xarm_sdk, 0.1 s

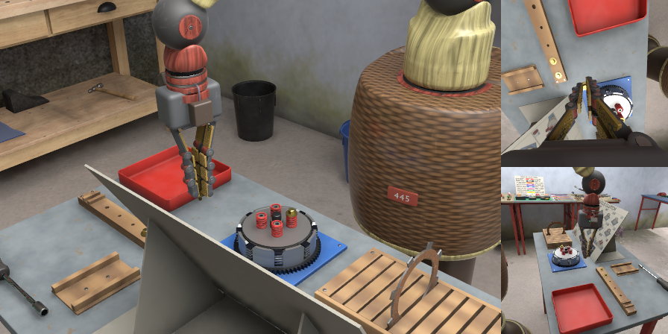R 511 -246 111, -1 1 -100, -93 36 1, 6. Camera 1154 331 620, -71 -51 -49, -57 82 -3
arm.set_servo_cartesian([511.4, -246.3, 111.3, 179.2, 0.5, -111.2])
arm.set_gripper_position(40)

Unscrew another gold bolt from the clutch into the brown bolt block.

arm.set_servo_cartesian([532.9, -293.6, 103.6, 179.6, -0.1, -138.7])
arm.set_gripper_position(0)
